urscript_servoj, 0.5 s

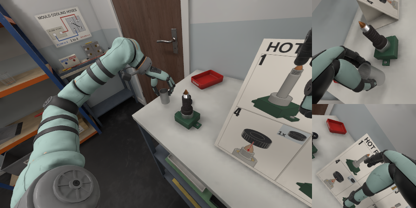R joints 158 49 -81 106 -110 112 -126, 405 17 283, 0 0 -100, 100 0 0, 81, tips 13 -10 103, 18 89 104, 3 90 105. L joints 48 89 -7 106 137 -91 4, 509 322 97, 0 0 -100, -57 82 0, 30, tips 13 -18 104, 18 -61 105, 3 -60 105. Torso joints 116. Base. Head 41 27. Camera 226 61 374, 50 58 -64, 62 -76 -20
servoj([2.7626, 0.8553, -1.4171, 1.8491, -1.9192, 1.9601, -2.1966]) # right
rq_move(0) # right
set_thumb([0.013, -0.010, 0.103]) # right
set_index([0.018, 0.089, 0.104]) # right
set_middle([0.003, 0.090, 0.105]) # right
servoj([0.8458, 1.5496, -0.1279, 1.8532, 2.3940, -1.5828, 0.0777]) # left
rq_move(160) # left
set_thumb([0.013, -0.018, 0.104]) # left
set_index([0.018, -0.061, 0.105]) # left
set_middle([0.003, -0.060, 0.105]) # left
set_torso([0.116])
set_base([0.000, 0.000, 0.0000])
set_head([0.7075, 0.4727])

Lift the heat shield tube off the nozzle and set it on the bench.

servoj([0.6962, 1.4756, -0.0810, 1.8944, 2.2655, -1.5068, 0.0247]) # left
rq_move(206) # left
set_thumb([0.015, -0.036, 0.099]) # left
set_index([0.017, -0.049, 0.103]) # left
set_middle([0.004, -0.054, 0.103]) # left
set_base([0.000, 0.000, 0.0006])
